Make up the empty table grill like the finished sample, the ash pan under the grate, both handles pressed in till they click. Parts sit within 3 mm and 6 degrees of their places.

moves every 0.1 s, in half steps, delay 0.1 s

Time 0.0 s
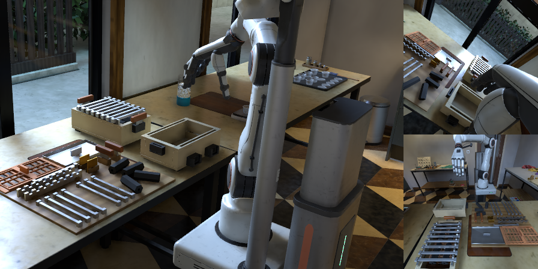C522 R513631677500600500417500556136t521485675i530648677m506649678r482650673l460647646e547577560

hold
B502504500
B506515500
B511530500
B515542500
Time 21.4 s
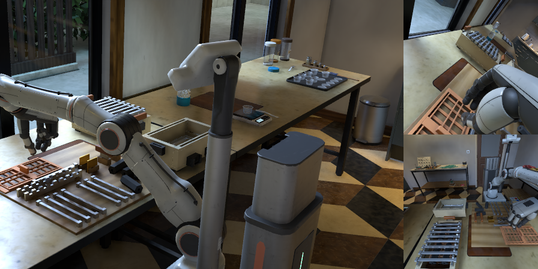C522 R369692662502600507551493586015t521549677i533585678m509585678r486557594l470555585e449645586

R466522463496514499500
R478522474496510499500
R491516486
R500506497
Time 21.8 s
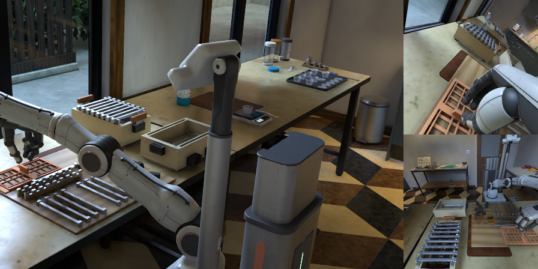C522 R363696656503600506558494581015t521549677i533585678m509585678r486557594l470555585e440659586

hold
hold
hold
hold
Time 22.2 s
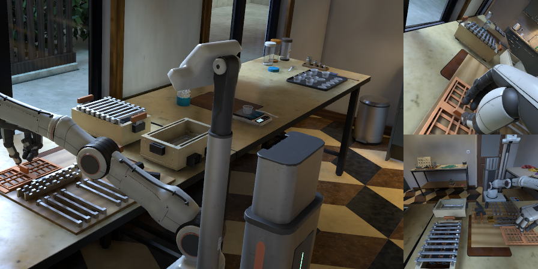C522 R363696656503600505558494581015t521549677i533585678m509585678r486557594l470555585e439660586

R504498501
R509498503
hold
R504498501
hold
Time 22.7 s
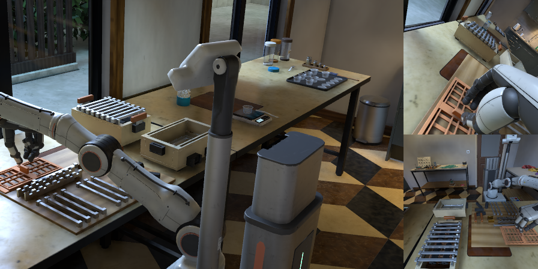C522 R363696656503600505558494581015t521549677i533585678m509585678r486557594l470555585e440658586

hold
R499516501t500497500i500502500m500503500
R497536503
R497542503
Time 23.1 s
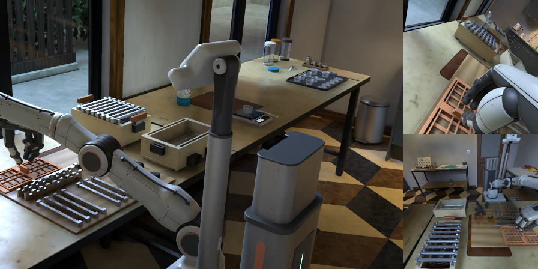C522 R363699656503600505558494581017t521547677i533586678m509586678r486557594l470555585e440658586

R501532501
R503516500
hold
hold
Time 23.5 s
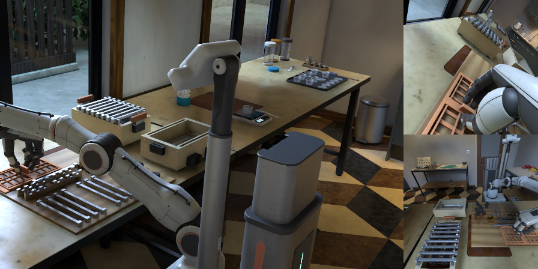C522 R363705657503600505558494581020t521546677i533587678m509587678r486557594l470555585e441656586

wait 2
Rt501506500i500494500m500495500
hold
Ri500493499m500495500
Rt500505500i500493499m500495500
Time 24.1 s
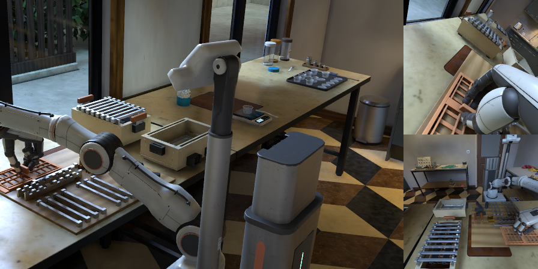C522 R363705657503600505558494581010t521551677i534582679m509583678r486557594l470555585e441656586

Ri500498500m500495500
Rt500499500m500495500
Rt500507497i499496498m500498498r499500499l500500499
Rt502519493i498490496m500493495r499501496l500500497
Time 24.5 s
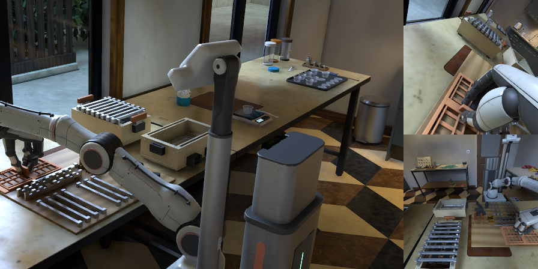C522 R363705657503600505558494581008t521551677i534580679m509579679r486557594l470555585e441656586

Rt503530488i497486494m499489493r500500496l501500496
Rt503531488i497485494m499487494r500500496l501501496
Rr500500496l501501496
Rr500500496l501501496
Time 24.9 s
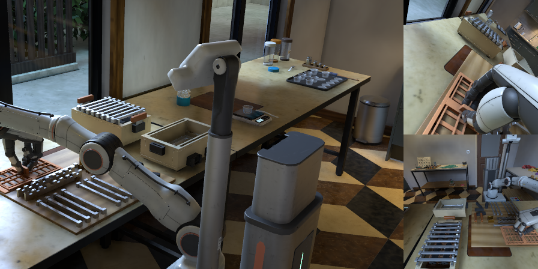C522 R363705657503600505558494581004t521554676i534579678m509579677r486557589l470556581e441656586

Rr500501496l501501497
Rr500501496l500501497
hold
Rr500501496l500501497
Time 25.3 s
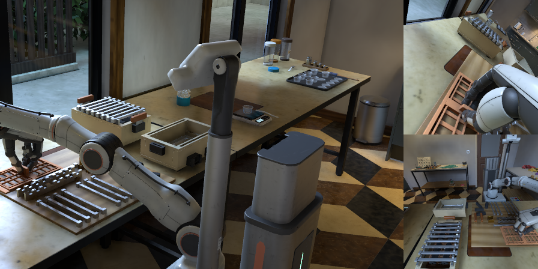C522 R363705657503600505558494581004t521554676i534579678m509579677r486558584l470558576e441656586

hold
R500496500r499501497l500501497
Rr499502498l500501498
hold
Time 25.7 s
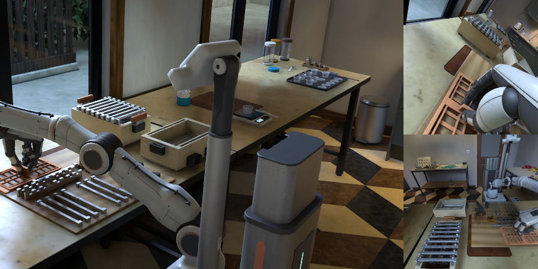C522 R362705657503600505558494582004t521554676i534579678m509579677r486559580l469559573e441657586

hold
R503472500
R506448500
R517436508
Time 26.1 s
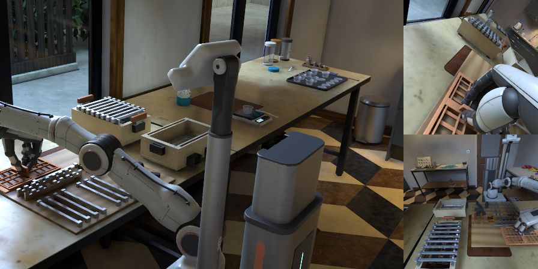C522 R362701657503600505558494581004t521554676i534579678m509579678r486560579l469559572e440658586

R533442517
R552448526
R566452532
R579456541
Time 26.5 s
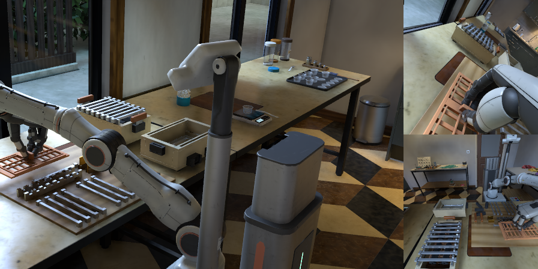C522 R370690661503600505558494581004t521554676i534579678m509579678r486560579l469559572e448647587

R588456546
R594458549
R594462549
R595464550
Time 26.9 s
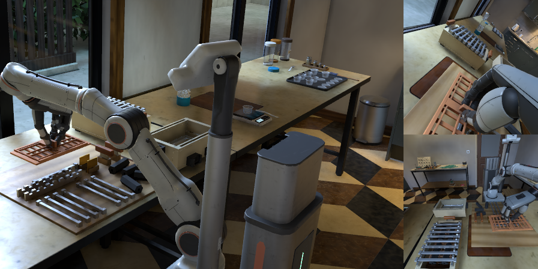C522 R389682671502600505558495582004t521554676i534579678m509579678r486560579l469559572e464631587

R595466547
R595468547
R595470550
R595472550
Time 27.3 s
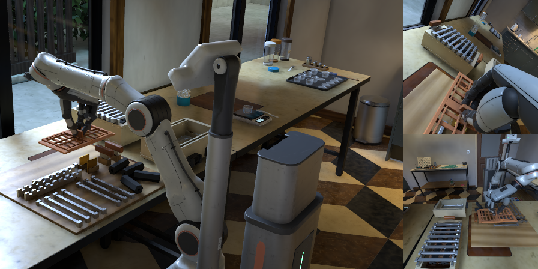C522 R410675681502600504558495582004t521554676i534579678m509579678r486560579l469559572e477623587

R594472549
R595474550
R598476550
R598478550
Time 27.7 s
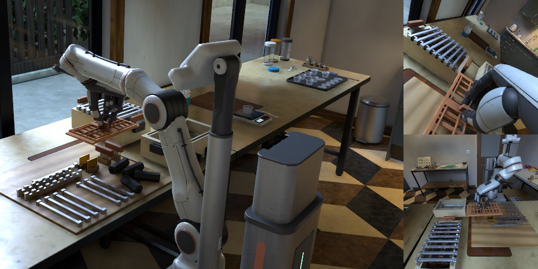C522 R431670692502600504558495582004t521554676i534579678m509579678r486560579l469559572e487619586

R595480550
R595484550
R597484549
R598486550
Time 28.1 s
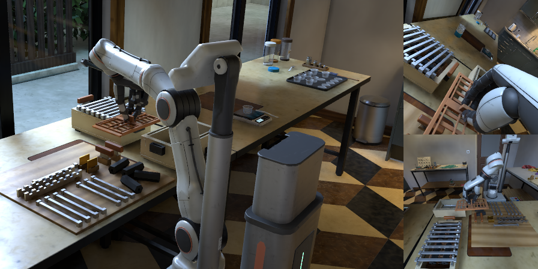C522 R452667703503600504558495582004t521554676i534579678m509579678r486560579l469559572e495617587

R598490550
R597496549
R597500549
R598508550
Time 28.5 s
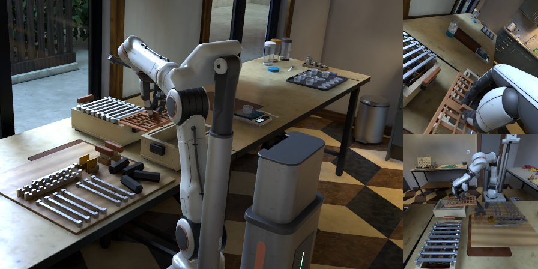C522 R473666714503600504557495582004t521554676i534579678m509579678r486560579l469559572e500617589

R595516550
R584532542
R565546533
R540550518
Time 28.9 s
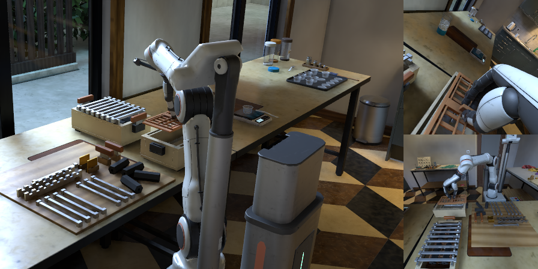C522 R492672724503600504557495582004t521554676i534579678m509579678r486560579l469559572e504618593

R519546509t504529488m499486493r500501500
R504528501
R499510499
hold
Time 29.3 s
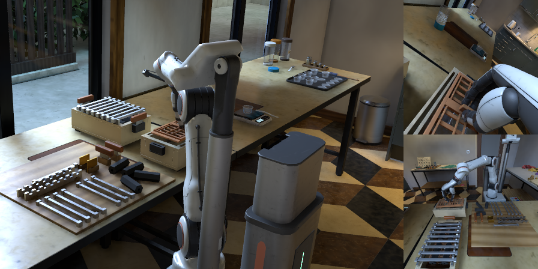C522 R497681727503600505558495582004t521554676i534579678m509579678r486561580l469559572e505618593

hold
hold
hold
R498496496
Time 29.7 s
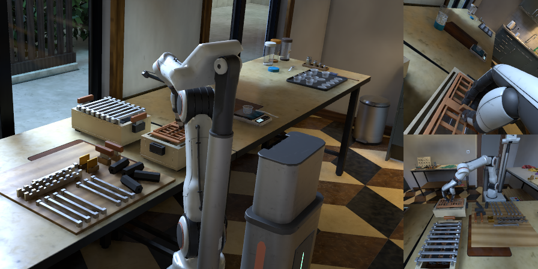C522 R496681727503600505558494581004t521554676i534579678m509579678r486561580l469559572e505618593

hold
R498496496
hold
hold
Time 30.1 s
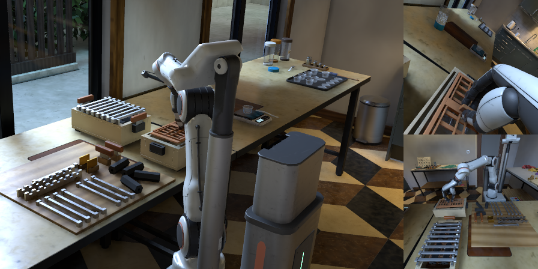C522 R496681726503600505558494581004t521554676i534579678m509579678r486561580l469559572e505618593

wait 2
R500498500501502499500
R499500501501504499500
R499500501500504497500
R501498501
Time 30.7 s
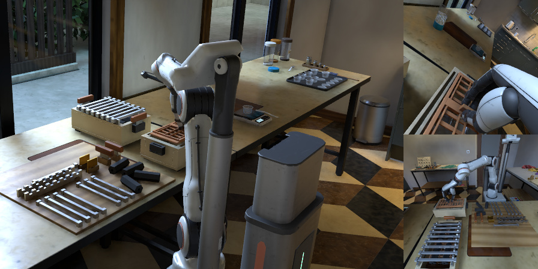C522 R496681727504600505559493580004t521554676i534579678m509579678r486561580l469559572e504618594

R500498500
R500502497
R500506497
R501508499
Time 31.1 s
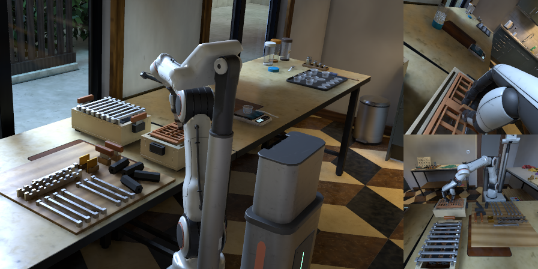C522 R496682727505600505559493580004t521554676i534579678m509579678r486561580l469559572e504618595

R501506499
R500502497
R500498497
hold
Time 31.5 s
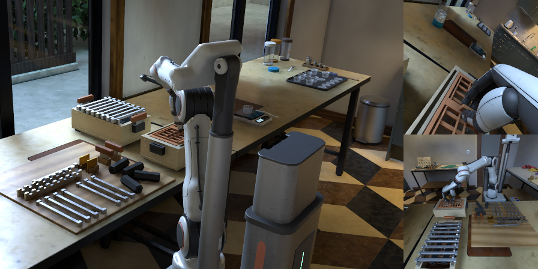C522 R496684727505600505559493580004t521554676i534579678m509579678r486561580l469559572e504618595

hold
R501516499
R501532499
R500538497
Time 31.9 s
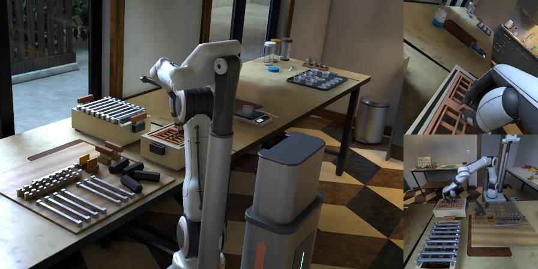C522 R496688727505600505559493580004t521554676i534579678m509579678r486561580l469559572e504619595

R500530497
R501522496
R500514497
hold
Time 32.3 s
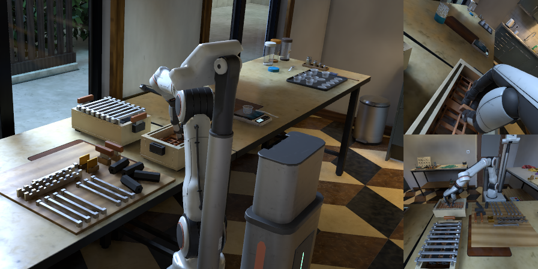C522 R496694727505600505559493580004t521554676i534579678m509579678r486561580l469559572e504619595

R501498499
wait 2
R500498497t504522492i497489496m499489495
R500500497t501508498i499496499m500496499
Rt500499500i500501500m500501500
R500498497t500499500m500501500
R500496497t500499500i500502500m500502500
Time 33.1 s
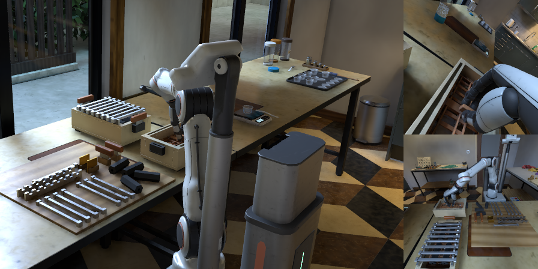C522 R496694727505600505559493580007t521552676i534580678m509581678r486561580l469559572e504619595

R500492500t500498500i500502500m500502500
R500476500t500496500i500505500m500505500r500499502l500499502
R501460499t500495500r500496505
R500444497t500497500r500497509l501497507
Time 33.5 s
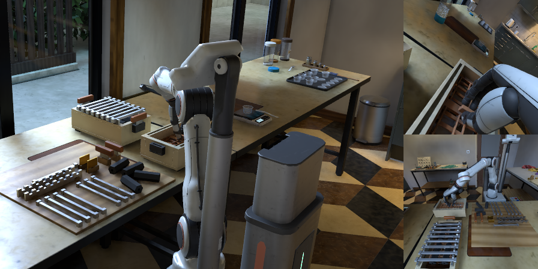C522 R496691727505600505559493580014t521549676i534584678m509585678r486560581l469559573e504618595

R500438497r500500506l501499504
R493444493r500500504l501498507
R483460489r500500503l501499506
R475476485
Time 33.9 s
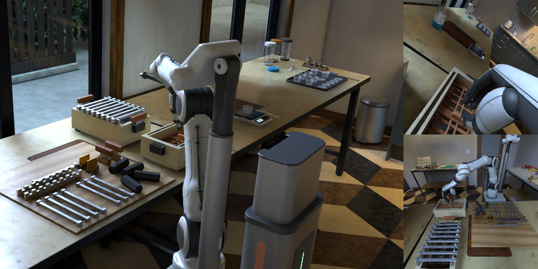C522 R495679726505600505559493580018t521547676i534586678m509586678r486558588l469556580e504618594

R474488484r500500503
R484494488r500500503l500500501
hold
Rr500500502
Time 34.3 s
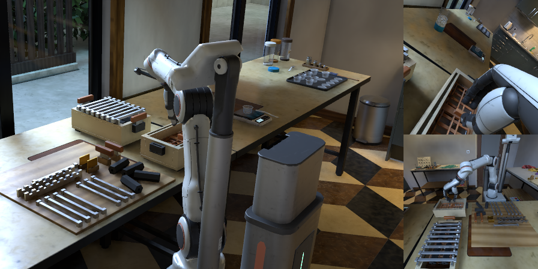C522 R491677724505600505560493580018t521547676i534586678m509586678r486557592l470556584e503618593

hold
Ri500501500
Rt500494501i500510502m500495496
Rt500475504i498530505m498480479
Rt500454502i493547501m499473452
